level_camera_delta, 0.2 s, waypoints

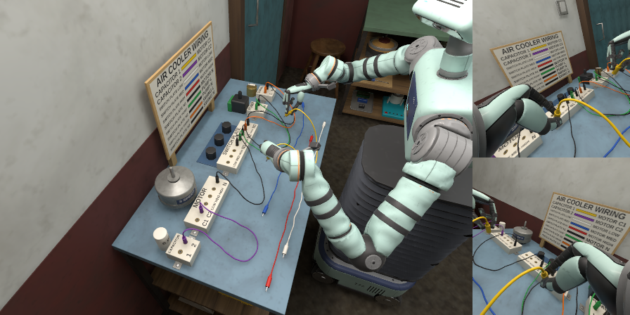R 176 642 813, -28 85 -45, -96 -26 11, 3, tips 9 26 105, 14 44 106, 6 37 55. L 95 643 603, 9 85 51, 79 25 -56, 1, tips 13 -30 104, 13 -51 106, 6 -38 55. Base. Camera 1581, -1 74 68, 100 2 0

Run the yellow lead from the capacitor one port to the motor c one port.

R500500500500500500497t504512497i501493498m500500500 L500500500500500500499t501495499i501505499m500500500 B500500500
